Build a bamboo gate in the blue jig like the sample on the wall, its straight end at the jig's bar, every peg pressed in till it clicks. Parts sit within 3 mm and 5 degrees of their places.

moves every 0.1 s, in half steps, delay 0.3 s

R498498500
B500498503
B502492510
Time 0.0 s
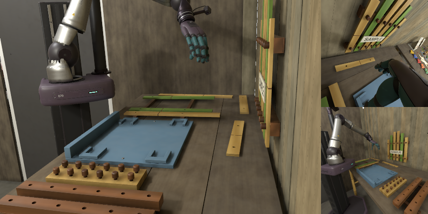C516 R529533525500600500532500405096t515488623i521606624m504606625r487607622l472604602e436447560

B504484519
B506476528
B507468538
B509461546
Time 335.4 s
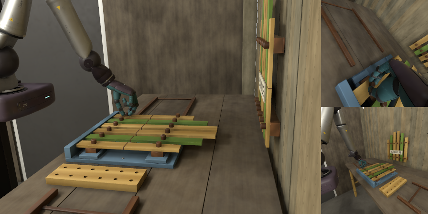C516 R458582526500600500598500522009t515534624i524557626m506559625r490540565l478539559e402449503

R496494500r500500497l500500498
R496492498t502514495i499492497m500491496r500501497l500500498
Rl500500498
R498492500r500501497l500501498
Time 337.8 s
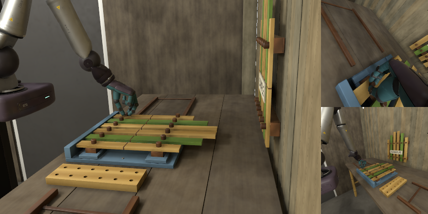C516 R458582526500600500598500522008t515535624i524557625m506559626r490543556l478542550e402448503

Rt500496500i500504500m500504500
R498500500t500489500i501511500m500511499r500499502l500499501
Rt500477501i500525500m500522499r500498506l501498505
Rt500468500i499533500m499538497r500499505l500499504
Rt500467499i499533500m500538499l501499506
Rt500473498i499522500r500500502
Rm500509501l501499504
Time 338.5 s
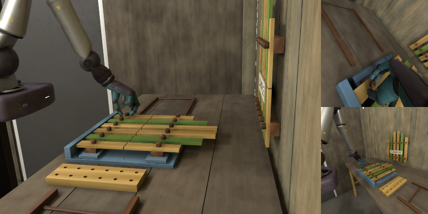C516 R458582526500600500598500522031t515524624i525569625m506571625r491541558l478541552e402449503

Rt501486497i500505499r499500502
Rt501485496r499500502
Rt502483495l500500501
Rt502482494r500500502
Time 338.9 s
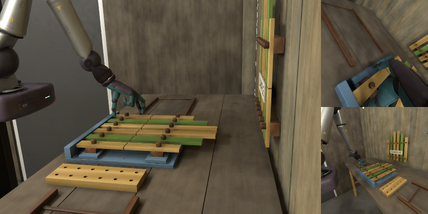C516 R459582526500600500598500522093t514498625i523604625m506608624r491541562l479540558e402449503

Rt503481493r500500502
Rt503480492
Rt504478491
Rt504477491
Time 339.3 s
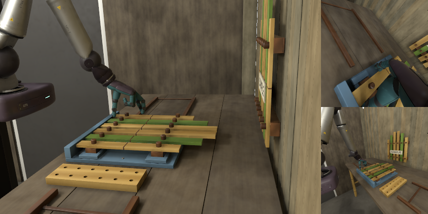C516 R459582526501600500598499522095t514496625i524606624m506607625r490541564l479539559e402449503

Rt504476490
Rt505474490
Rt505473489
Rt505472488
Rt506472488
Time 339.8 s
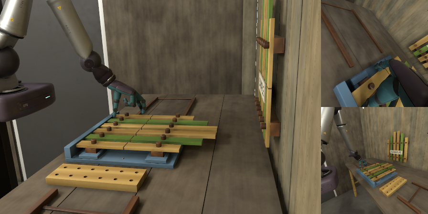C516 R460582526501600500597499522096t514495625i524606624m506607625r490541566l479539560e402449503

Rt506471487
Rt506471487
Rt506470486
R484502498500500504500t507470486
hold
Rt507470485
Rt507469485
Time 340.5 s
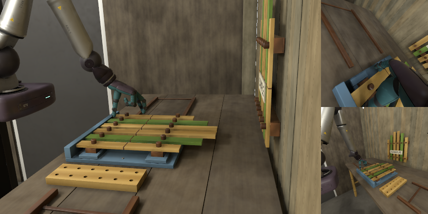C516 R460582526502600500597498522096t514492624i524606624m506607625r490541566l479539560e402449503

Rt507468484
hold
R482500500t507468484
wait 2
Rt508467483
Rt508466482
Rt504474486
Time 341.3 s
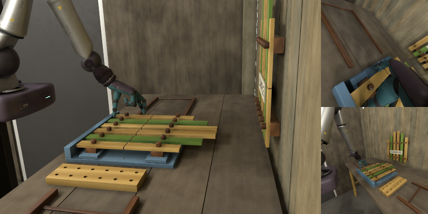C516 R460582526502600500597498523096t515492624i524606624m506607625r490541566l479539560e402449503

Rt495510505
Rt493518509
R500492498t495520510
R498480498
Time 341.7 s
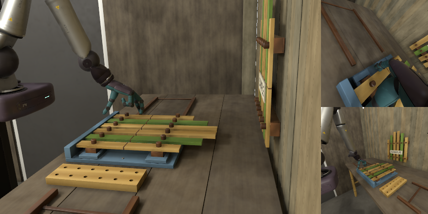C516 R458582526500600500597500522096t522467613i524606624m506606625r490541566l479539560e401448503

R496460498
R496438496
R492426485500504500500
R486424466500508500500
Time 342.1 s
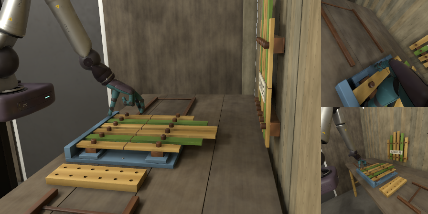C516 R458580526500600500597500522096t515487623i524606624m506606625r490541566l479539560e400448503

R480432445500512500500
R473446424500516500500
R470460416500518500500
R471470418500518500500
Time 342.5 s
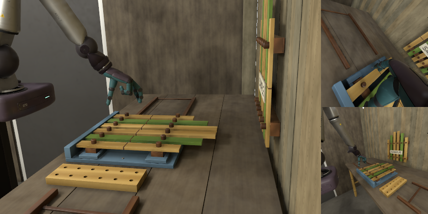C516 R457568523500600500598500520096t515488623i524606624m506606625r490541566l479539560e388442503

R472474426500516500500
R474476431498516500500
R477478437498514500500
R478482443500514500500
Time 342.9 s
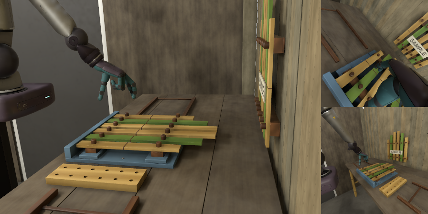C516 R453562510500600500600500510096t515488623i524606624m506606625r490541566l479539560e375439498

R480484445500512500500
R482484448500512500500
R482482448500512500500
R480482447500512502500
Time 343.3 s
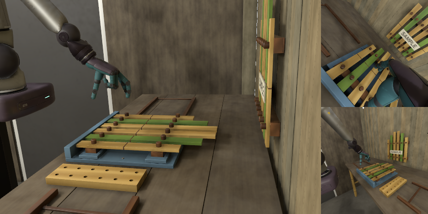C516 R449558500501600500600499501096t515488623i524606624m506606625r490541566l479539560e367438495

R480482447500512500500
R480484447500512500500
R480484447500512500500
R479480441500512500500
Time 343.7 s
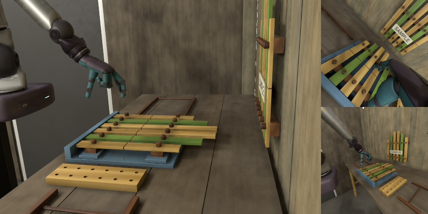C516 R446556491500600500600500495096t515488623i524606624m506606625r490541566l479539560e361438494

R476476429500516500500e455504487
R473474422500518500500e447508474
R472476426500516500500e441514453
R475478435500514500500e437520434
